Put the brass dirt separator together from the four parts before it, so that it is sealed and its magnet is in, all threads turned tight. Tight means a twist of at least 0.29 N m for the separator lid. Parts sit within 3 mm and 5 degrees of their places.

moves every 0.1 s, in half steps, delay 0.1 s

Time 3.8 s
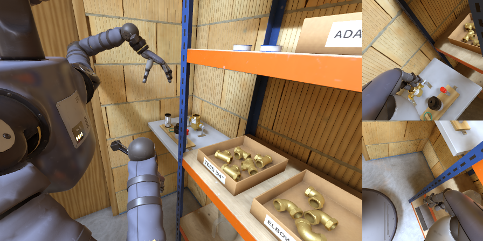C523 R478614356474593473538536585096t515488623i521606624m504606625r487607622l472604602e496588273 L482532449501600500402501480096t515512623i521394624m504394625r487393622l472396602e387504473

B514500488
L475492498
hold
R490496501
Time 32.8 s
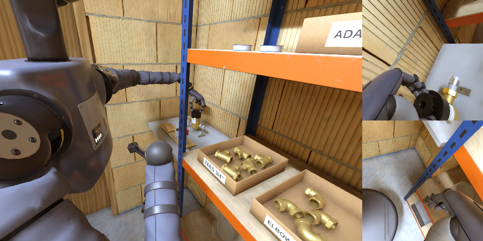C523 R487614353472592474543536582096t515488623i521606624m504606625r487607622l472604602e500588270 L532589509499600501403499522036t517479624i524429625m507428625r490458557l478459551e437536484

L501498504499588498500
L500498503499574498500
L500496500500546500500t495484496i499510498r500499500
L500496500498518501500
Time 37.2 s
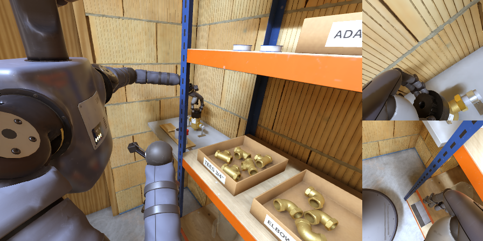C523 R487614353472592474543536582096t515488623i521606624m504606625r487607622l472604602e500588270 L532589509499600500416499446037t516480624i524429625m506428625r490459560l479460555e433533484

L500498503500574497500
L500498503499576498500
L500498503500578500500t499482496i499509498r500499498l500499498
L501498504500584500500
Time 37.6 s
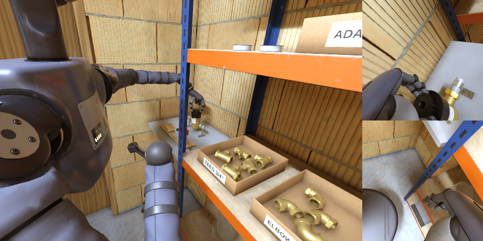C523 R487614353472592474543536582096t515488623i521606624m504606625r487607622l472604602e500588270 L532589509499600500400499507037t516480624i524429625m506428625r490459558l479460553e434535484

L500498506500592500500e592526484
L501498504499588498500
L503498503499574498500
L501498502500546500500t496483496r499499500l500499500
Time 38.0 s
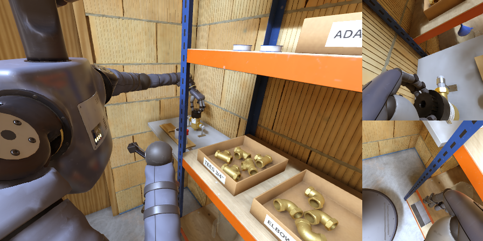C523 R487614353472592474543536582096t515488623i521606624m504606625r487607622l472604602e500588270 L532589509500600500425500566037t518480624i524428625m507428626r490458556l478459551e452540481

L500498500500518500500
hold
hold
Lt497485497i499509499m500507498
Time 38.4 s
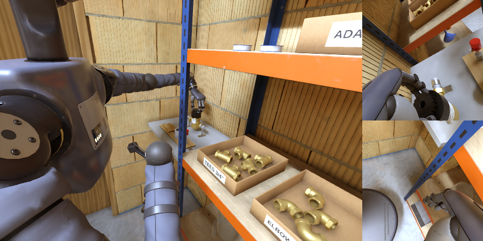C523 R486614353472592474543536583096t515488623i521606624m504606625r487607622l472604602e500588271 L532589509500600500435500576037t516480624i524428625m506428626r489457556l478458551e461540478

L503498503501494502500t499494499i500504499m500503499
L503498503501474502500t500501500i500499500m500499500
L503500503500450500500t500502500i500498500m500498500
L500500503500426500500t500503500i499497500m500497500
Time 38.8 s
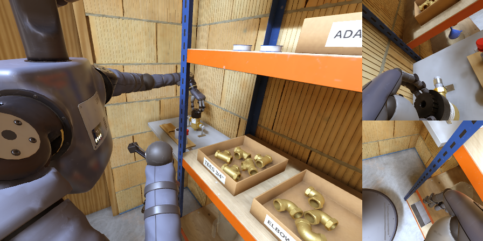C523 R487614353472592474543536583096t515488623i521606624m504606625r487607622l472604602e500588270 L532589509499600501429499570038t516481624i525428625m507427626r489457556l478458551e458541479

L497498500499410498500t500503500i499496500m500496500
L497498497499410498500t500503500i499495500m500494500r500502503l501502502
L500500494499418498500t499502500m500496500r501503504l500501503
L502500496500424500500i500498500m500499500r500502506l501502505
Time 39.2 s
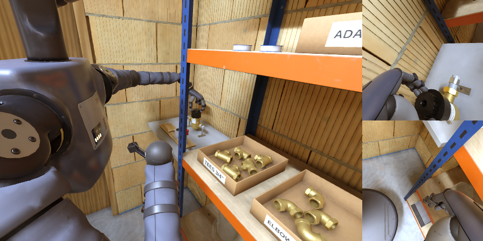C523 R486614353472592474543536582096t515488623i521606624m504606625r487607622l472604602e500588270 L532588510499600500400499508048t516484624i524422626m507421626r490459558l478459552e437537484

L502500499500426500500
L500500500500426500500r500500503
L500500500500426500500r500500502l500500502
L500500500500418500500r500500502
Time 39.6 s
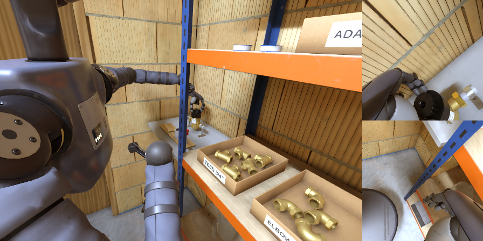C523 R487614353472592474543536582096t515488623i521606624m504606625r487607622l472604602e500588270 L532589509499600500411499454049t515485624i524421626m507421626r490460563l479460556e432533484

L503500500500408500500r500500502l500500502
L503500500500400500500r500500502e557526493
L501500502500396500500
L500500500501402502500l501500501
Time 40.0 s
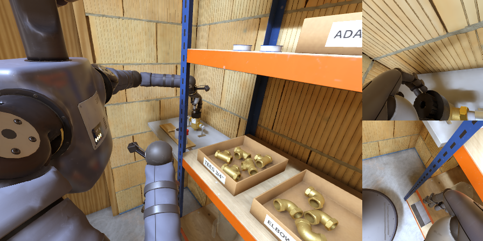C523 R487614353472592474543536583096t515488623i521606624m504606625r487607622l472604602e500588270 L532589509500600499462499407049t515485624i524421626m507421626r490460565l478461559e439537484

L499500498501418502500
L499500498501446502500
L499500498500476503500
hold
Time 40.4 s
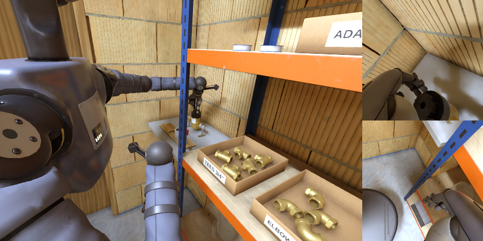C523 R487614353472592474543536582096t515488623i521606624m504606625r487607622l472604602e500588270 L532589509500600500513500401049t515485624i524421626m507421626r490460566l479461559e454543480

hold
Lt500499500i500501500m499502500
Lt500495500i500505500m499506500
L500502500499502498500
